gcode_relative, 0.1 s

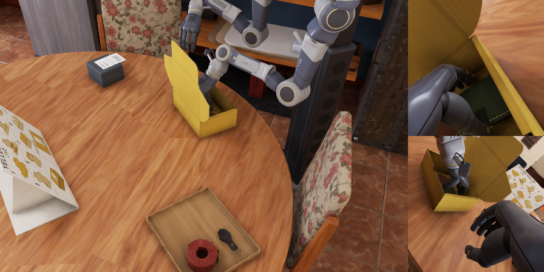R 352 -300 138, 15 21 -97, 55 80 25, 26, tips 15 26 124, 21 67 125, 4 67 125, -13 68 122, -27 70 110. L 411 -71 21, 1 0 -100, -99 -14 -1, 93, tips 15 7 124, 21 -101 126, 4 -101 126, -13 -102 121, -27 -98 106. Base. Camera 856 1138 1038, -27 -68 -68, -94 35 2

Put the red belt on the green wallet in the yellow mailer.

T1 G91 G1 X0.0 Y0.0 Z0.0 A0.0 B0.0 C0.0 S26.5
T2 G91 G1 X0.0 Y0.0 Z9.0 A0.0 B0.0 C0.0 S93.4
